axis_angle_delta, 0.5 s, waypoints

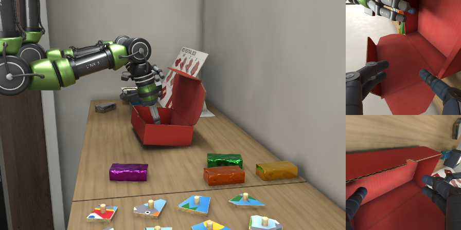R 461 -41 102, 17 66 -74, -22 75 62, 97, tips 0 -73 141, 12 40 147, -12 40 147. L 509 109 160, 52 -80 -30, 3 37 -93, 56, tips 0 37 146, 12 -34 146, -12 -37 146. Base. Camera 319 -1170 394, 18 95 -26, 98 -19 0

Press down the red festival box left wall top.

right position: -0.7 -14.4 6.0; rotation: -0.85 -0.38 -0.37 21.2; gripper: 6.9; thumb: 0.0 2.9 0.5; index: 0.0 0.2 0.0; middle: 0.0 0.2 0.0
left position: -4.1 -0.3 -3.6; rotation: 0.62 0.09 -0.78 22.7; gripper: 4.8; thumb: 0.0 -0.4 -0.1; index: 0.0 0.2 0.0; middle: 0.0 0.5 0.0
base: -0.1 0.0 0.0
